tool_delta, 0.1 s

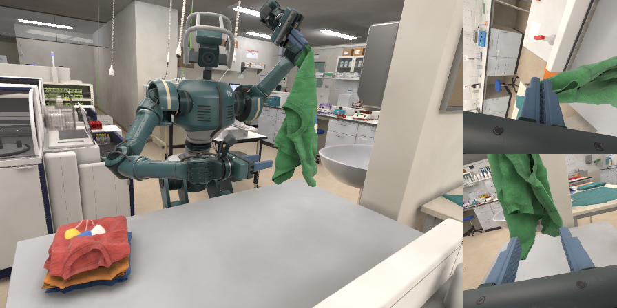R 107 227 745, 83 -1 55, 55 0 -83, 52. L 216 -124 866, 46 57 -68, -36 82 45, 3. Base. Camera 1292, 2 27 96, 100 -6 0

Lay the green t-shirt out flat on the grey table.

R499502506500500500497 L500500500500500500499 B500500500
